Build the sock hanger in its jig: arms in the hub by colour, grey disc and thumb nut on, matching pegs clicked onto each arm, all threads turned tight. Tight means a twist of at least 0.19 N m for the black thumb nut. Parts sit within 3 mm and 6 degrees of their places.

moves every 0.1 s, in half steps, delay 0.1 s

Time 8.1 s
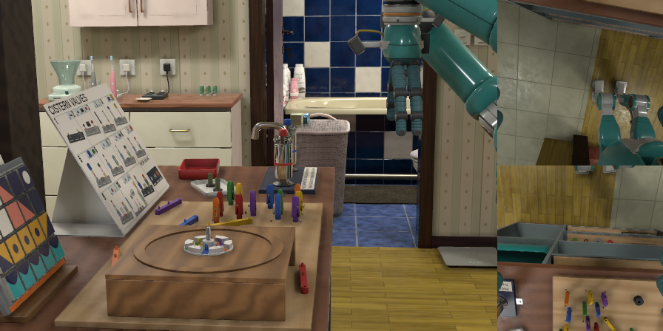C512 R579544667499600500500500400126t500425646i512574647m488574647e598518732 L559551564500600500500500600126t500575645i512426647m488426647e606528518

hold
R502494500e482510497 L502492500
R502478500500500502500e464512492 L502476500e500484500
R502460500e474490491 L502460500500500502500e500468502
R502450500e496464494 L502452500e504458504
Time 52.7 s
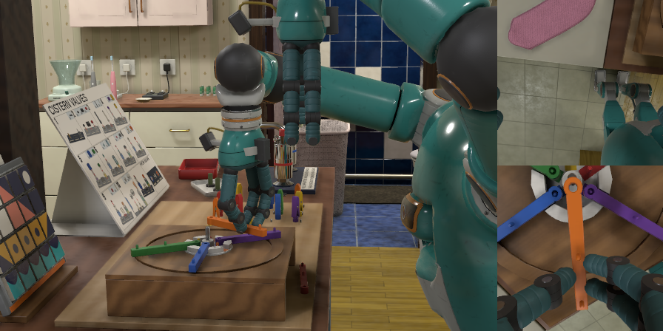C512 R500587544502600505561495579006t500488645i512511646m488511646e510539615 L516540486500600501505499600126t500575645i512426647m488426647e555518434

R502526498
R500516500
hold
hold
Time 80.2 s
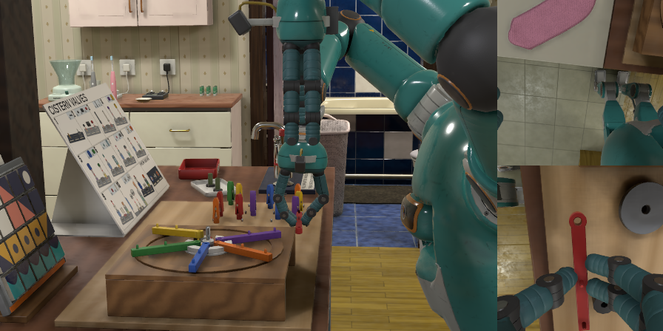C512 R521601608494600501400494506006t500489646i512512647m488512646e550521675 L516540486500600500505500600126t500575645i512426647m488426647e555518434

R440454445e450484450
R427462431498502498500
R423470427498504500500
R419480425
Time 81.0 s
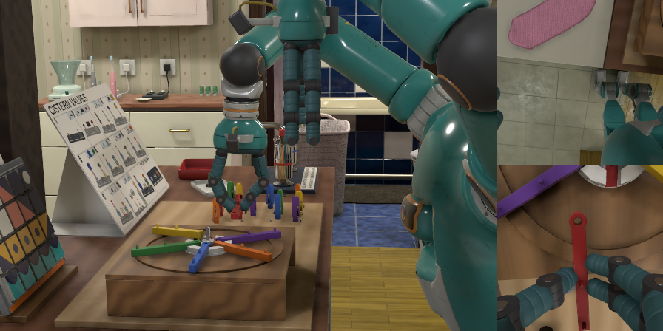C512 R493588581495600500401495510006t500489646i512512647m488512646e528516647 L516540486500600500505500600126t500575645i512426647m488426647e555518434

R471524471
R487516489
hold
hold
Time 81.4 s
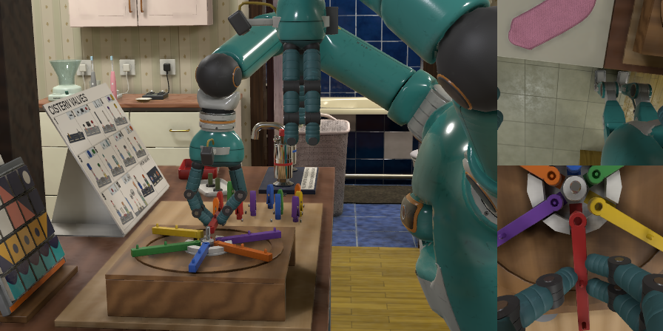C512 R485592573495600500401495511006t500489646i512512647m488512646e523518638 L516540486500600500505500600126t500575645i512426647m488426647e555518434

hold
hold
R502500496500502500500
R502500492500504500500
R502500494
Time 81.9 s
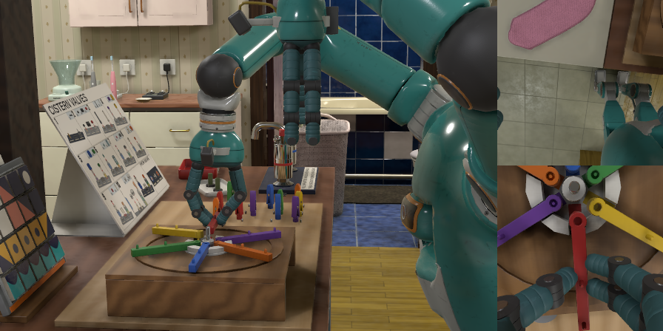C512 R485592573494600500401494511006t500489646i512512647m488512646e523518638 L516540486500600500505500600126t500575645i512426647m488426647e555518434

R500502498
R500504500
R500506500
R502510500
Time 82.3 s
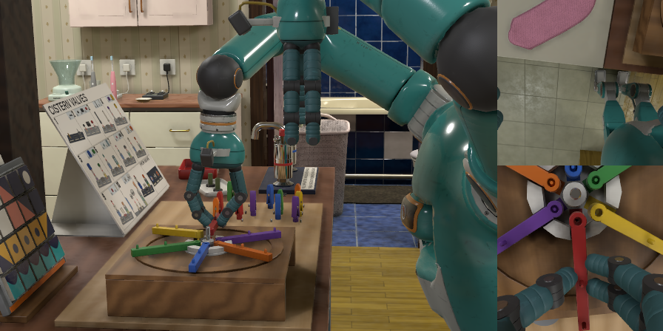C512 R485592572494600500401494513006t500489646i512512647m488512646e523518638 L516540486500600500505500600126t500575645i512426647m488426647e555518434

R502514500502502498500
R502514500502506498500
R502510500500508500500
hold
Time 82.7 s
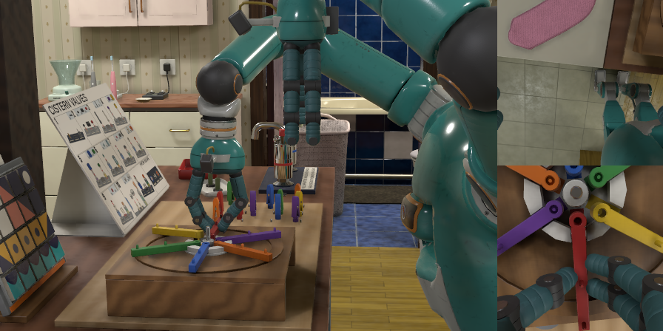C512 R486595572495600501401495515006t500489646i512512647m488512646e522519637 L516540486500600500505500600126t500575645i512426647m488426647e555518434

hold
R500500500
hold
Rt500509496i500492497m500492497
Rt500503499i500497499m500497499
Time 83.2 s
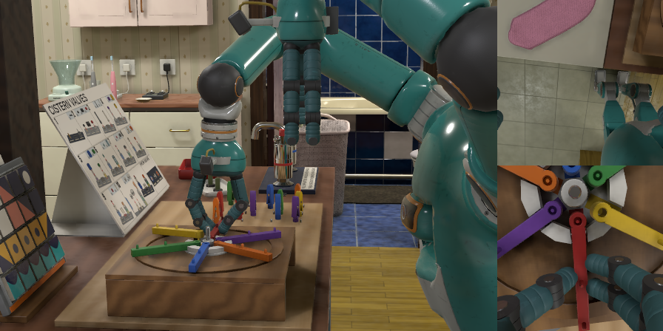C512 R486595572495600500402495517006t500489646i512512647m488512646e522519637 L516540486500600501505500600126t500575645i512426647m488426647e555518434

R500498500t500499500i500501500m500501500
Rt500498500i500502500m500502500
R500496500t500497500i500503500m500503500
R498480500500496500500t500496500i500504500m500504500
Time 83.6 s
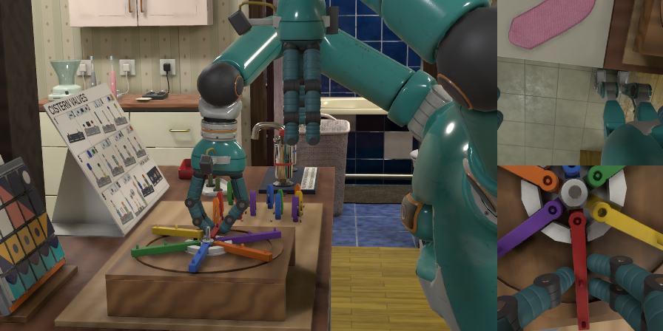C512 R486595572495600500402495517010t500487646i512514647m488514647e522519637 L516540486500600500505500600126t500575645i512426647m488426647e555518434

R496462498498486500500t500490500i500509500m500509500
R484462495496460500500i500507500m500507500
R470472489494436500500i500505500e492512498
R459484488494426500500e486522495
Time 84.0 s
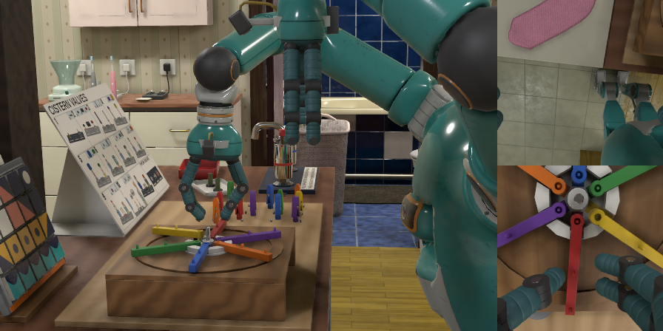C512 R484588571495600497400495496027t500478646i512521647m488521647e522518638 L516540486500600501505500600126t500575645i512426647m488426647e555518434

R457490486494422500500e481526489
R457500486494420498500
R459502486494422496500
R468512489496436496500
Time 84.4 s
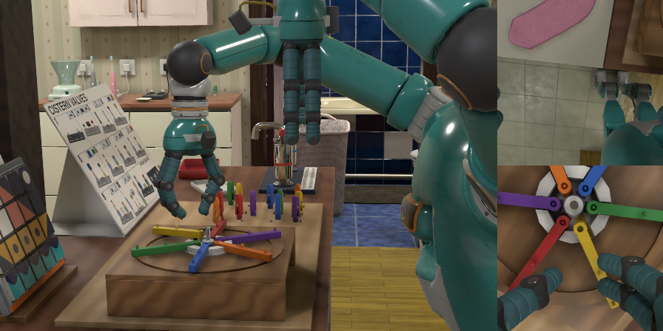C512 R475587568499600491418494443029t500476646i512522647m488522647e519524636 L516539486500600500505500600126t500575645i512426647m488426647e555518434

R478516491496452498500
R490512496498474500500
hold
hold
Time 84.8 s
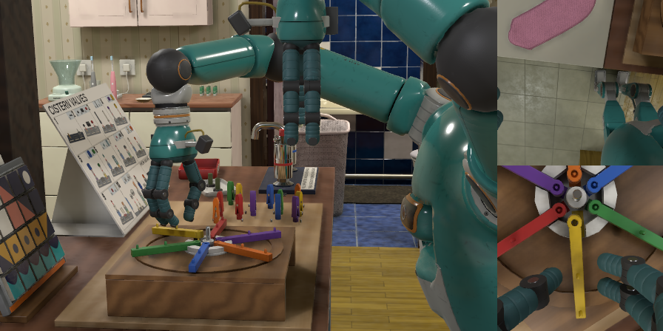C512 R471589567504599489438494422029t500476646i512522647m488522647e515531633 L516540486500600500505500600126t500575645i512426647m488426647e555518434

R500500500500500500500
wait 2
R500508500
R500516500
R500520500
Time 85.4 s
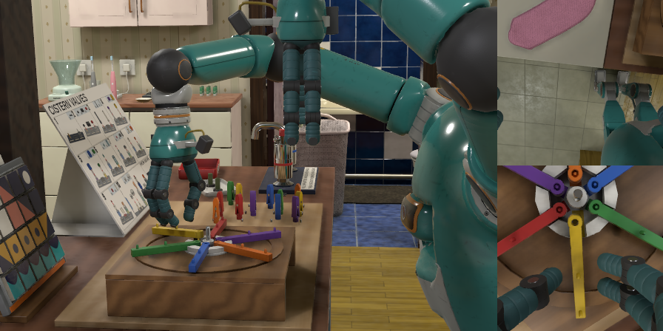C512 R471590567504599489438493421029t500476646i512522647m488522647e515531633 L516540486500600500505500600126t500575645i512426647m488426647e555518434

R500518498502500498500e500502496
R500514498
R500508500
R500504500
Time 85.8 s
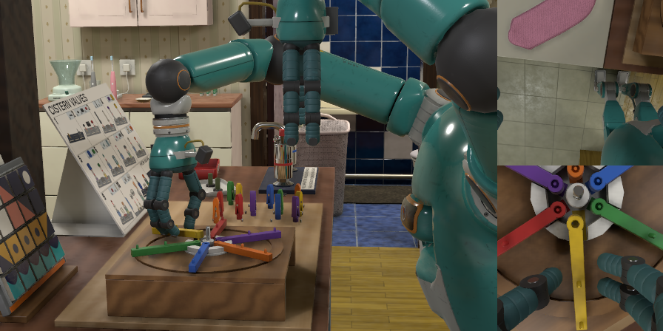C512 R471594567505599490438495421029t500476646i512522647m488522647e514532632 L516540486500600500505500600126t500575645i512426647m488426647e555518434

hold
hold
hold
Rt500506500i500495500m500495500
hold
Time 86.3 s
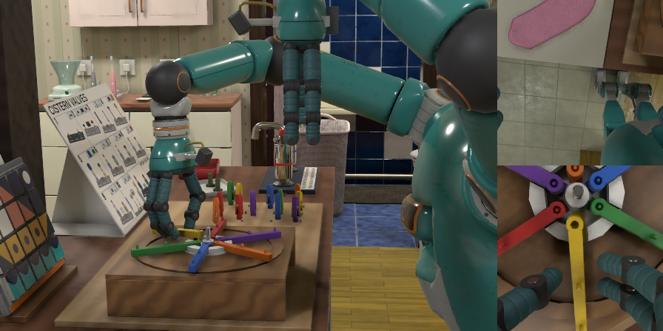C512 R471594567505599490438495421029t500476646i512522647m488522647e514532632 L516540486500600501505500600126t500575645i512426647m488426647e555518434

Rt500506500i500495500m500495500
Rt500506500i500494500m500495500
Rt500506500i500494500m500495500
Rt500506500i500494500m500495500
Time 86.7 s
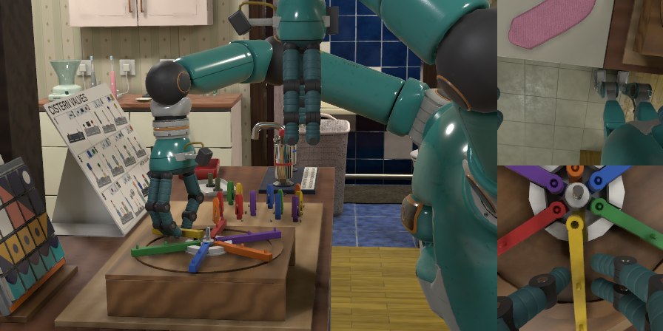C512 R471594567505599490438495421014t500484646i512516647m488516647e514532632 L516540486500600500505500600126t500575645i512426647m488426647e555518434

Rt500506500i500494500m500495500
Rt500501500i500499500m500495500
Rt500504498i500497498m500498499
Rt500509495i500493496m500494497
Rt500514494i500489496m500492496
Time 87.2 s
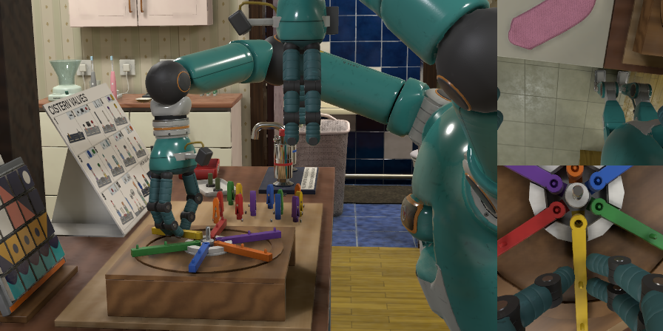C512 R471594567505599490438495421008t500487647i512513647m488512647e514532632 L516540486500600500505500600126t500575645i512426647m488426647e555518434

Rt500514494i500489496m500490496
R500498500502498502500
R500494498504498506500
R500490496506498510500
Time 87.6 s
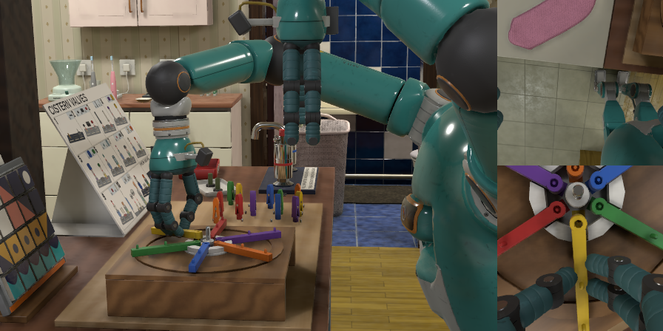C512 R471594567504599490439495421006t500489646i512512647m488512647e514532632 L516540486500600500505500600126t500575645i512426647m488426647e555518434

R498490492509496512500
R498494492506496510500
hold
hold
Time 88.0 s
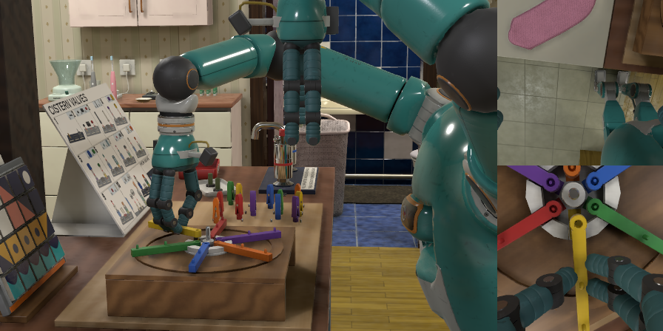C512 R470592565497600495441494419006t500489646i512512647m488512647e515529630 L516540486500600501505500600126t500575645i512426647m488426647e555518434

hold
hold
R502500502500500498500
R504502504
hold
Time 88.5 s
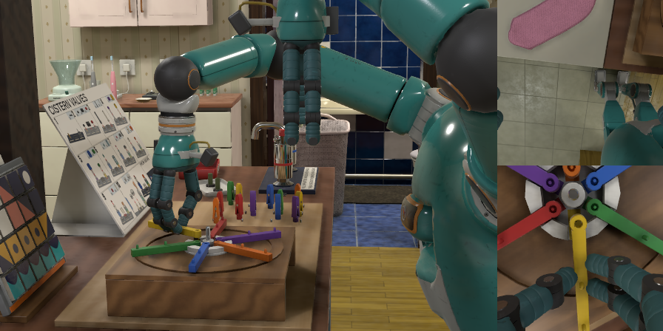C512 R470592566497600495441495419006t500489646i512512647m488512647e515529630 L516540486500600500505500600126t500575645i512426647m488426647e555518434

hold
R500504500
R500508500
R500510500500502500500
